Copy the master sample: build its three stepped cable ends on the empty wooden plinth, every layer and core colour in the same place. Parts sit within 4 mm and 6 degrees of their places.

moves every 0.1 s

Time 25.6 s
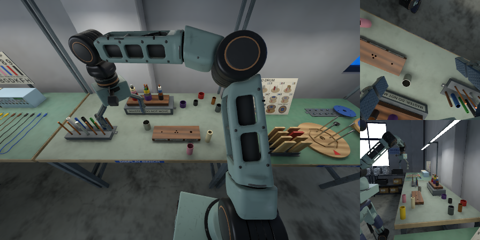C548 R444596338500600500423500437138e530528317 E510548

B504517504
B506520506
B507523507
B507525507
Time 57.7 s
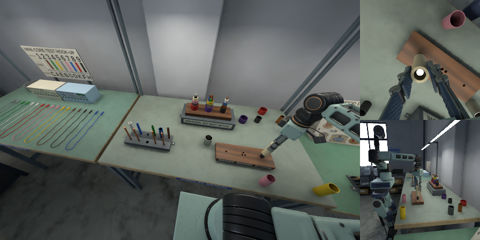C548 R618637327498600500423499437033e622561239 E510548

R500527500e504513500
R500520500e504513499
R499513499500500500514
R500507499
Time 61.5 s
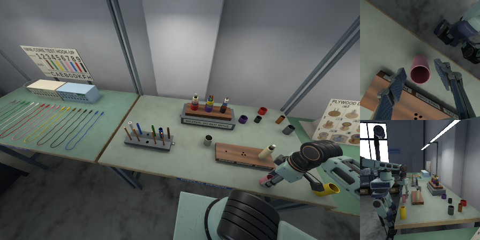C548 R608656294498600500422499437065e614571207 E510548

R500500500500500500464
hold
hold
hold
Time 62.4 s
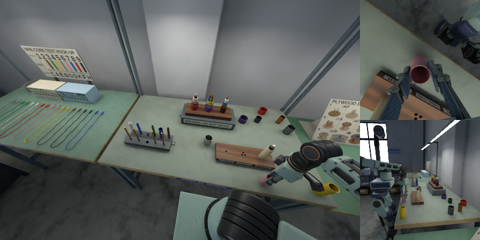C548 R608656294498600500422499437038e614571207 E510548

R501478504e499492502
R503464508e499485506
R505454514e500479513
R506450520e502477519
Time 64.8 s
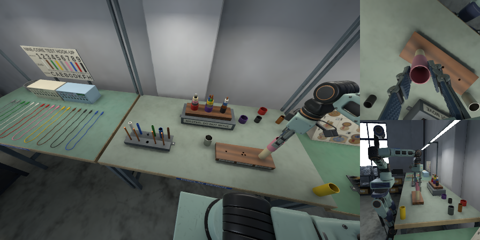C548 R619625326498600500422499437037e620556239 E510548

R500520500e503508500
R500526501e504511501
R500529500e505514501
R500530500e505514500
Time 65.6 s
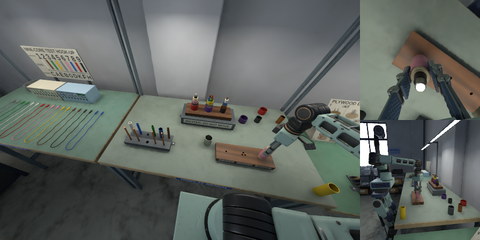C548 R618648327498600500422499437037e624567240 E510548

hold
hold
R500500500
hold
hold
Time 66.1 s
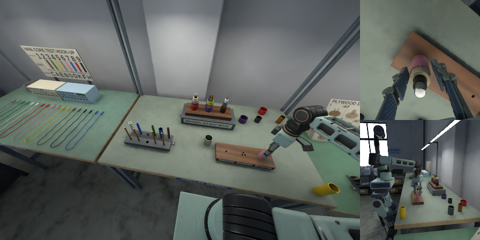C548 R618649326498600500422498437052e624567240 E510548

hold
R500486500
R500471500
R500463500e495484499
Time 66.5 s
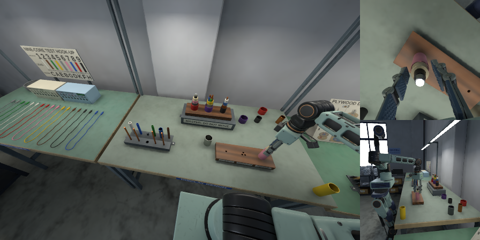C548 R619641326498600500422499437052e623564239 E510548

R499460500500500500476e495485499
R493458501e493481501
R484459502e492478504
R467474505e494482509
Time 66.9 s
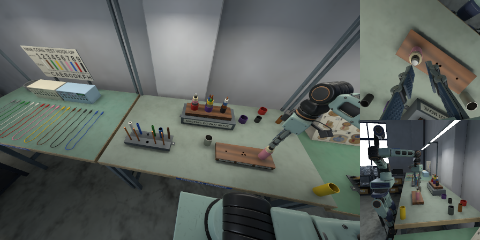C548 R614624327499600501422499437028e620556239 E510548

R452490507e496487514
R445498508e496488518
R445499508e495487521
R444499508e495488525
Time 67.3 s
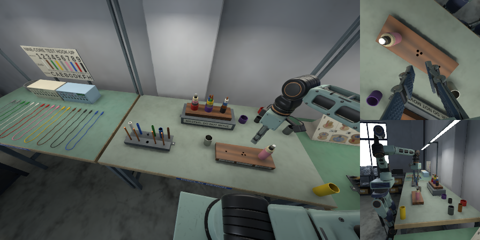C548 R590622331499600500422499437028e618550246 E510548

R444499507e494488527
R444499507e492487530
R444499507e490488533
R444499508e487487535
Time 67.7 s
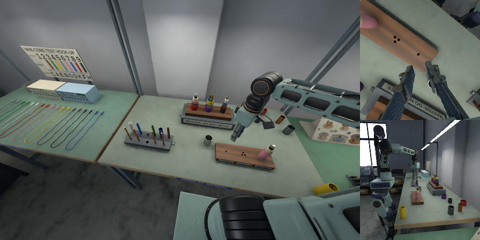C548 R566622334499600499422499437028e614543260 E510548

R445499508e484487537
R445499508e481487539
R445499508e478487539
R444499508e475488540
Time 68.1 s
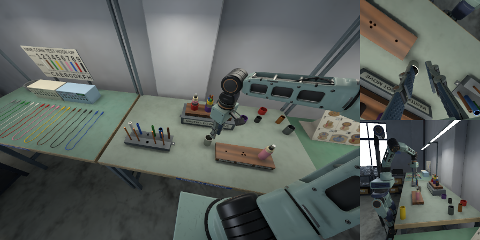C548 R544621337499600499422499437028e606537277 E510548

R444499508e472489539
R445499508e469490538
R444499508e466492537
R445499508e464494535
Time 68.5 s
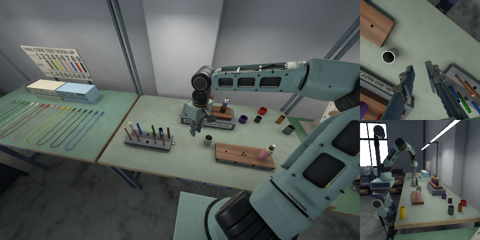C548 R517621341499600499422499437028e592532294 E510548

R445499508e462496534
R445499508e460498532
R446499508e459500530
R446498508e457502528
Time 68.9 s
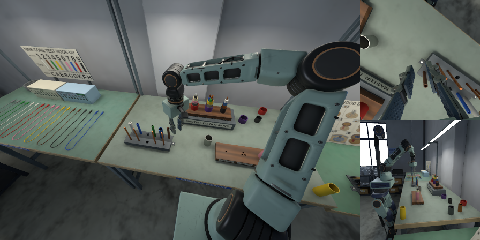C548 R493621345500600498422498437028e574531309 E510548

R447498508e458504524
R455499506e463505519
R467500505e473504513
R483499503e486502507
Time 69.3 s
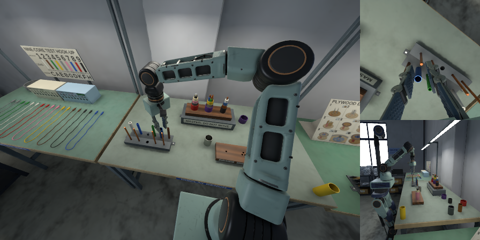C548 R476620348500600498422499437028e557533318 E510548

Re497501502
R501500500
hold
hold
hold
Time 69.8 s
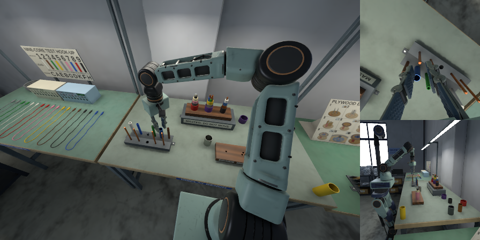C548 R475621348499600499422498437028e557533319 E510548

R500510501
R500521501
R499527500
R500526500e497511508
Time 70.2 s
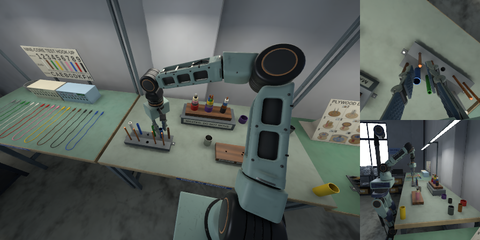C548 R475628348499600499422498437028e556535321 E510548

R500523500e498510508
R500517501e498507506
R500513500e499505504
R501511499e499505503
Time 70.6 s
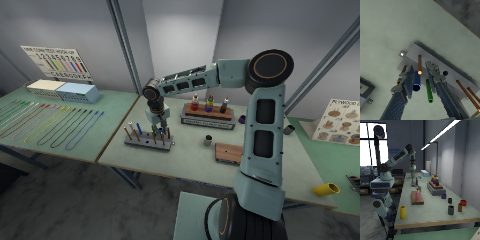C548 R475636348499600498422498437028e555539323 E510548

hold
R500501500
hold
hold
R500500500500500499472
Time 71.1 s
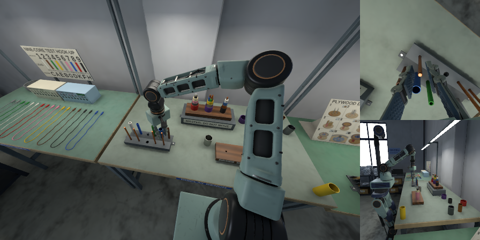C548 R475638348499600499422498437028e555539324 E510548

hold
hold
hold
hold
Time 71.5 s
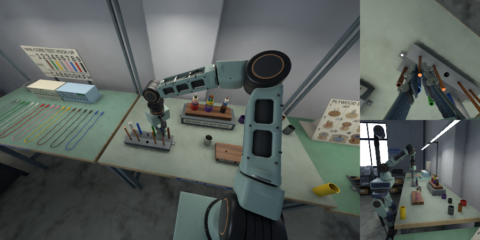C548 R475638348500600499422499437008e555539324 E510548

hold
R500493500
R500479500500500501500
R510471498
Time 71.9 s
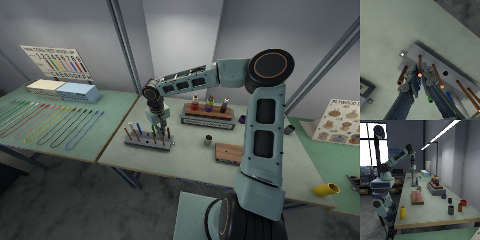C548 R475634348499600499422499437008e555537322 E510548

R527471497e526487482
R541478496e536489478
R549486495e541491474
R552491494e542494472
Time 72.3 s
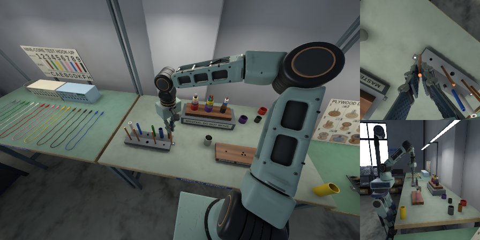C548 R491624346498600499422498437008e570532312 E510548

R554492494e541496470
R553492494e538498469
R552492494e536501467
R553493494e535503466
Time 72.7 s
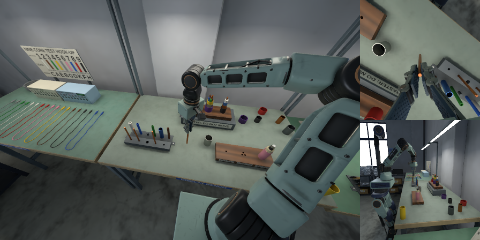C548 R514620343498600500422498437008e587531298 E510548

R553493494e533505465
R553493495e531507465
R553494494e528509464
R552496494e525510466
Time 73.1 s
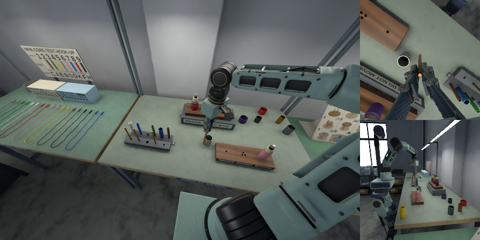C548 R537617340498600500422498437008e602534281 E510548

R553499495e523512466
R553502495e520513468
R552504495e518514468
R552504494e516514470
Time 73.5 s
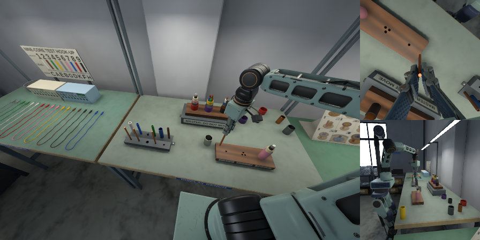C548 R560617338497600500422498437008e611540266 E510548

R553504494e513514471
R553504495e511513473
R552504495e509513475
R546504495e507511480
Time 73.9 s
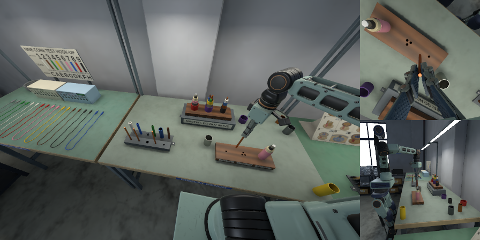C548 R583619335497600500422498437008e617547253 E510548

R537503496e505509485
R525501498
hold
R501500500
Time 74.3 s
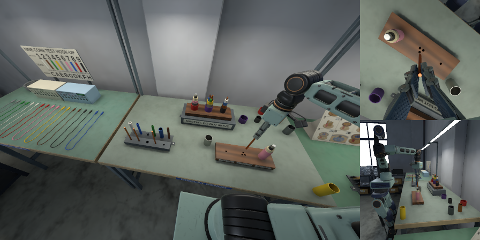C548 R595620333498600500422498437008e618550249 E510548

hold
R500500500
R501506500
R501519500
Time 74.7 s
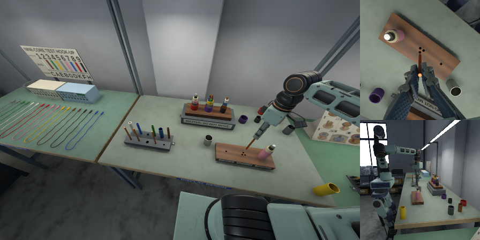C548 R595621333498600500422499437008e618550249 E510548

R500524500
R500518500
R500512500e504508501
R500510500
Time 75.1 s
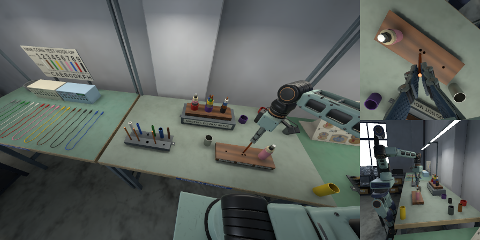C548 R595630333498600500422499437008e620553249 E510548

R500509500
R500508500
R500507500
hold
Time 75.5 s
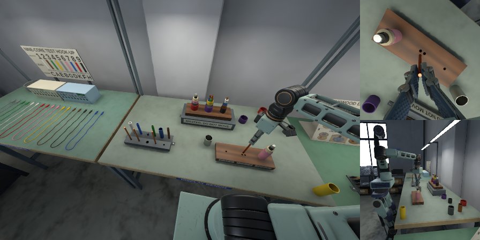C548 R595634333498600500422498437008e621555250 E510548

hold
hold
R500503500
R499507500
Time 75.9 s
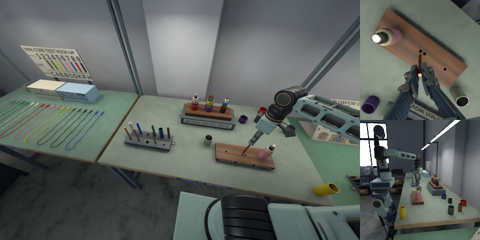C548 R595635333498600500422499437008e621555250 E510548

R499508500
R500506500500500500514
R500503500
R500501500
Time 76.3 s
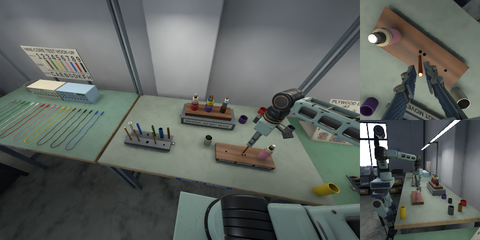C548 R594637333498600500422498437022e621556250 E510548

hold
hold
hold
R500486500500500500511
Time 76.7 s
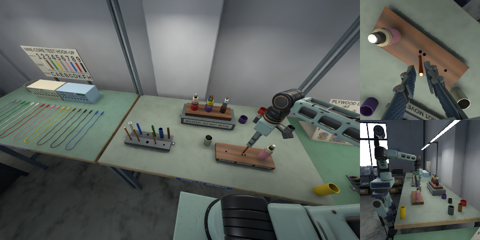C548 R594637333498600500422498437022e621556250 E510548

R498472501e496490498
R486467504e494487504
R473472507500499500500e492485513
R460483510500498500500e491485523
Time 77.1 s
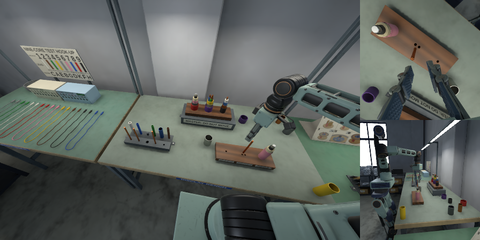C548 R587623336499600500423499437033e618550252 E510548

R451495512499497500500e492488531
R449502513499497500500e492491535
R448503513500497500500e490492537
R447503512500497501500e487493538
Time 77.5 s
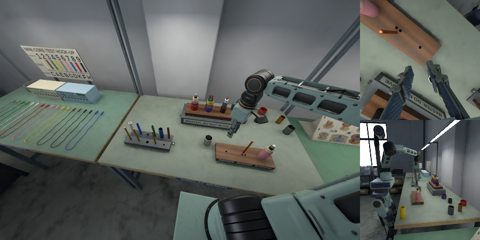C548 R564624341499600499426499433033e614545268 E510548

R449503512500497501500e485493538
R449503513501497501500e482494539
R449503513501497501500e479495540
R449503513500497501500e476496540
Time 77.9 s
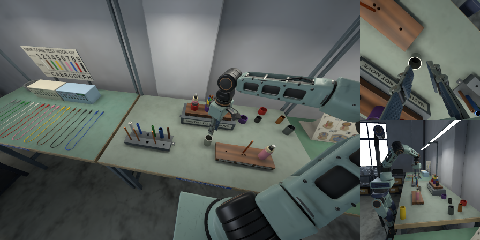C548 R542625347499600499429499430033e606542285 E510548

R449503513500497501500e473498540
R448503513501497501500e471499539
R448503513501497501500e469500537
R449503513500497500500e466501536
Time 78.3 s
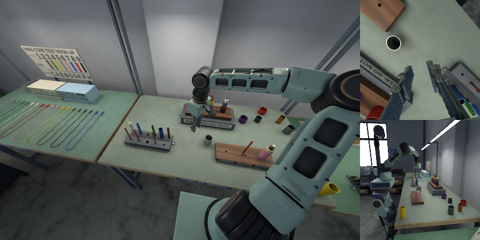C548 R519627353499600499432498427033e593541303 E510548

R449503513500497500500e464503534
R448503513501497501500e463504532
R449503512501497501500e462505529
R449503512501497501500e460507527
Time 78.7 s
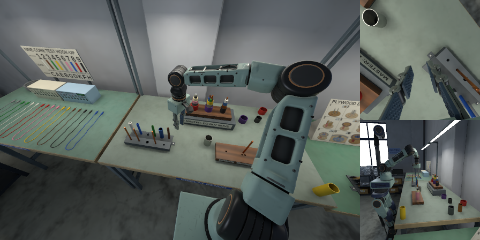C548 R500628358500600498435498424033e576543318 E510548

R448503513501497501500e458509525
R449503513501497501500e457510522
R449503513501497500500e455511519
R449503513501497500500e454513517
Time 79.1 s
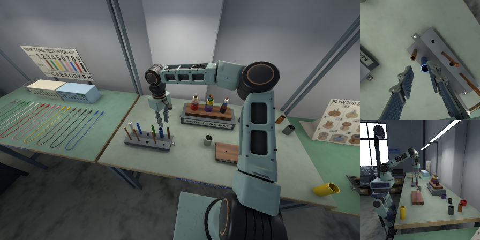C548 R474630365500600498439499421033e556547329 E510548

R451503513501497501500e456512513
R459502511501498501500e463511509
R470501508
R484501504
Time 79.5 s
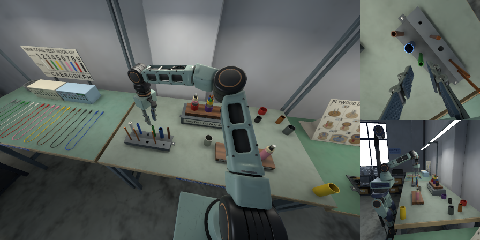C548 R458631369500600498441499420033e538553334 E510548

hold
hold
hold
R500510501
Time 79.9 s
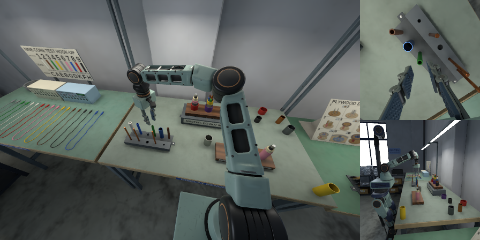C548 R458631369500600499441499420033e537553334 E510548

R500521501500499500500
R501527500
R500526500e502513505
R500523500
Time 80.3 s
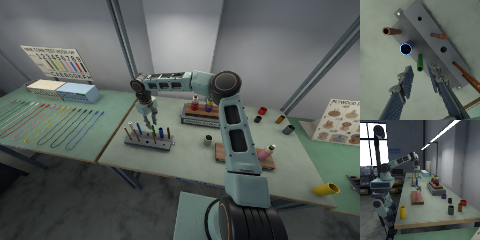C548 R458643369500600499441499419033e537557336 E510548

R500518500
R500514500
R500510500
R500506500
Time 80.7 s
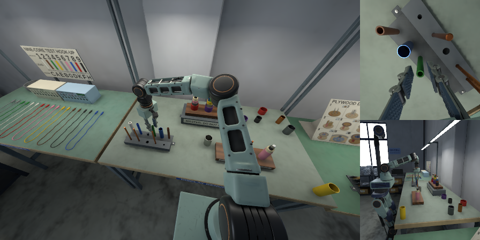C548 R458648369500600499441499419033e537560337 E510548

hold
hold
hold
R500500500500500500475
hold
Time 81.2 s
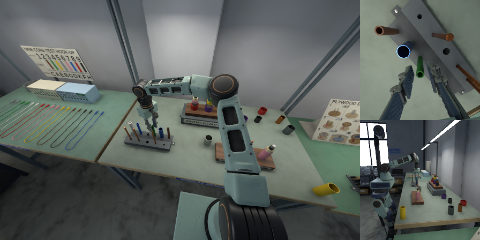C548 R458649369500600499441499419026e537560337 E510548

hold
hold
hold
hold
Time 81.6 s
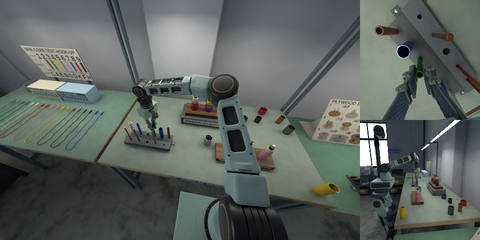C548 R458649369500600499441499419014e537560337 E510548

R500492500
R500479500
R501465500e503487495
R503454500e504483493
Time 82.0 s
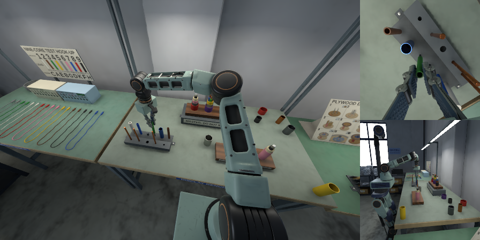C548 R458637369500600499441499419014e538556335 E510548

R509451498e507478490
R517452496e514475488
R528460493e525477487
R540472490e536480485
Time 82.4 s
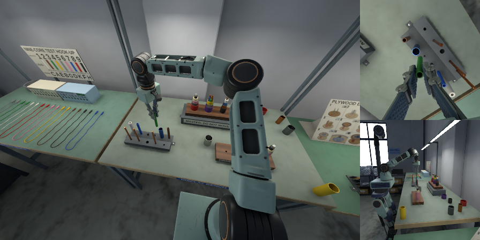C548 R468618367499600500441499419014e545546330 E510548

R548484488e544484483
R551490487e546488482
R552493487e545490480
R553495487e544492477
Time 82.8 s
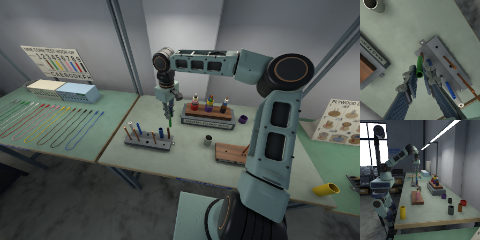C548 R490613361499600500441499419014e565540321 E510548

R553496487e543494474
R553496487e542496472
R552495487e540498471
R552495488e538500469
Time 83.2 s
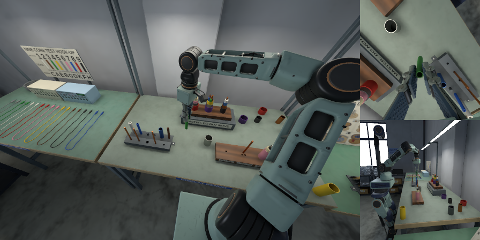C548 R512611355498600500441499419014e584538308 E510548

R552496488e536502468
R553496487e535504466
R553495487e533506464
R552495487e529507464
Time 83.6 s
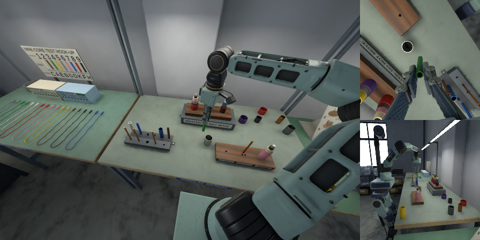C548 R535608349498600500441499419014e600539292 E510548

R552495487e527508464
R552495488e524509464
R552495488e522510464
R552495487e519510464
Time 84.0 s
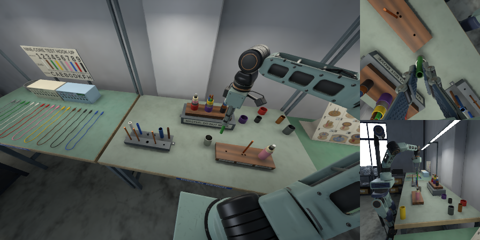C548 R558606343498600500441499419014e611544276 E510548

R552495487e517511465
R552495487e514512467
R553495488e512511468
R551495488e508508470
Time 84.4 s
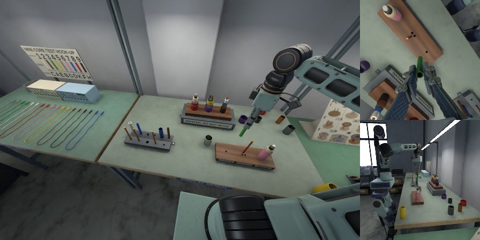C548 R581604337498600500442499419014e617549260 E510548

R545496489e500495471
R537497491e497492476
R524497495
R511499498
